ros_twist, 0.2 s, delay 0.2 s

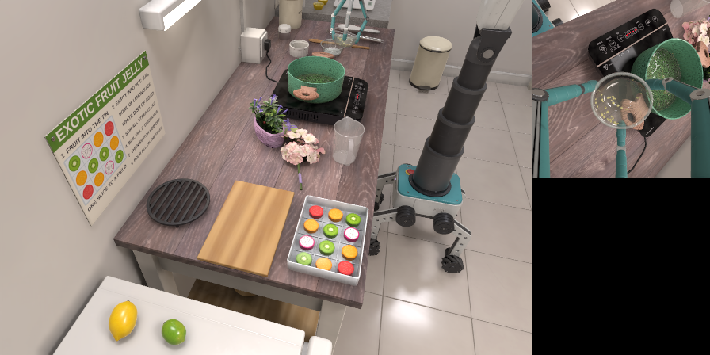R 498 38 196, 2 46 -89, 87 43 24, 78, tips 0 -44 199, 40 22 199, -40 23 199. Base. Camera 412 1464 808, 20 -69 -69, -96 -27 0

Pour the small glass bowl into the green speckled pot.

twist: {linear: {x: -0.070, y: -0.170, z: -0.159}, angular: {x: -0.52, y: 0.04, z: -0.02}}
gripper: {position: 0.063}
thumb: {thumb_x: 0.000, thumb_y: 0.000, thumb_z: 0.000}
index: {index_x: 0.000, index_y: 0.000, index_z: 0.000}
middle: {middle_x: 0.000, middle_y: 0.000, middle_z: 0.000}
cmd_vel: {linear: {x: 0.000, y: 0.000}, angular: {z: 0.00}}
